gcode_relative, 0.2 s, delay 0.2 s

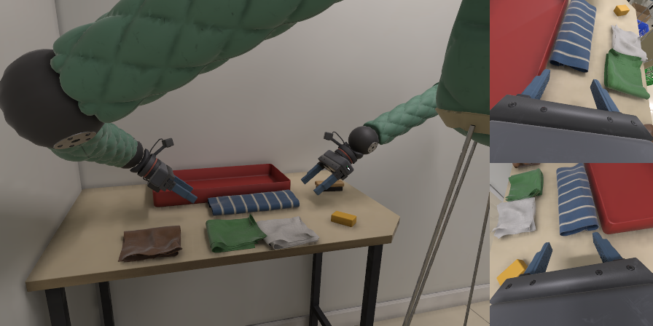R 567 -99 61, 35 70 -63, 91 -41 5, 78. L 747 223 62, -35 -69 -63, -91 41 5, 78. Base. Camera -55 697 417, 73 -62 -28, -65 -76 0

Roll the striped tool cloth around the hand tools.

T1 G91 G1 X5.5 Y3.5 Z4.8 A-6.1 B-0.2 C3.9 S66.3
T2 G91 G1 X-1.2 Y-5.8 Z4.8 A5.9 B0.7 C3.5 S66.0
